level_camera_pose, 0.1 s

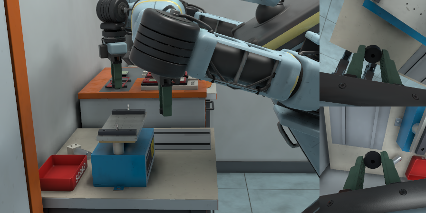R -135 298 1313, -1 100 0, 28 0 -96, 29. L 3 310 1064, 0 100 1, -20 -1 98, 27. Base. Camera 1290, -1 27 96, 100 4 0
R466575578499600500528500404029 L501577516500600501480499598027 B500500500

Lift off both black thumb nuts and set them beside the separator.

R463580587500600501522501402000 L505589517501600501479500598000
